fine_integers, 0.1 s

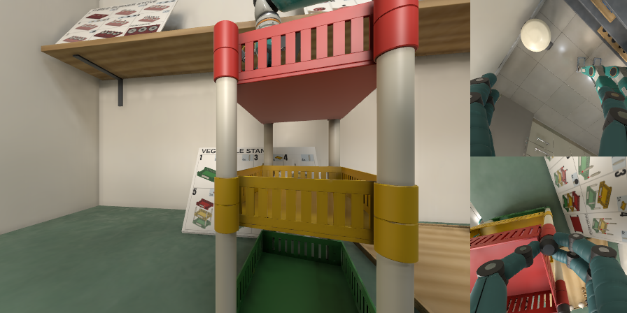R 536 -309 1240, 1 -1 -100, 57 -82 1, 13, tips 0 -17 145, 12 14 146, -12 11 145. L 234 522 1117, 0 0 -100, 0 -100 0, 126, tips 0 75 145, 12 -74 147, -12 -74 147. Base. Head -27 0. Camera 187 -41 1091, 89 -45 0, -45 -89 0
53602,-30931,123968,29895,9302,64,1292,0,-1738,14519,1152,1394,14591,-1152,1133,14493,23361,52185,111652,31414,-14,23,12610,0,7513,14545,1151,-7404,14655,-1152,-7405,14655,0,0,0,-4717,1

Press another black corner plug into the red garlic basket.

53595,-30930,122368,29923,9319,-43,0,0,362,13619,1152,-506,13692,-1152,-266,13993,23411,52169,111607,31417,-16,-1,12610,0,7514,14545,1152,-7404,14655,-1152,-7405,14655,-14,-7,0,-4718,3
